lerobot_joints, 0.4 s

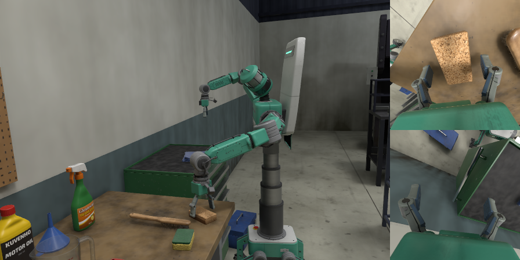R joints 158 39 20 102 -45 -73 24, 468 -398 272, 0 0 -100, 0 100 0, 116. L joints 134 83 27 63 -77 -75 -67, 369 815 32, 0 0 -100, 67 74 0, 94. Torso joints 361. Base. Camera 213 2010 594, 14 -97 -17, -99 -13 -5
{"right_j1.pos": 158.1, "right_j2.pos": 39.4, "right_j3.pos": 19.5, "right_j4.pos": 101.5, "right_j5.pos": -45.2, "right_j6.pos": -72.7, "right_j7.pos": 23.7, "right_grip.pos": 100, "left_j1.pos": 133.9, "left_j2.pos": 82.9, "left_j3.pos": 26.6, "left_j4.pos": 63.0, "left_j5.pos": -76.5, "left_j6.pos": -74.6, "left_j7.pos": -66.7, "left_grip.pos": 81, "t1.pos": 361.0, "forward.pos": 0.0, "left.pos": 0.0, "turn_left.pos": 0.0}

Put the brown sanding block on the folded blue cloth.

{"right_j1.pos": 158.2, "right_j2.pos": 39.4, "right_j3.pos": 19.5, "right_j4.pos": 101.6, "right_j5.pos": -45.2, "right_j6.pos": -72.7, "right_j7.pos": 23.7, "right_grip.pos": 100, "left_j1.pos": 131.0, "left_j2.pos": 81.9, "left_j3.pos": 25.9, "left_j4.pos": 62.2, "left_j5.pos": -74.0, "left_j6.pos": -72.0, "left_j7.pos": -67.4, "left_grip.pos": 74, "t1.pos": 361.0, "forward.pos": 0.0, "left.pos": -0.1, "turn_left.pos": 0.0}
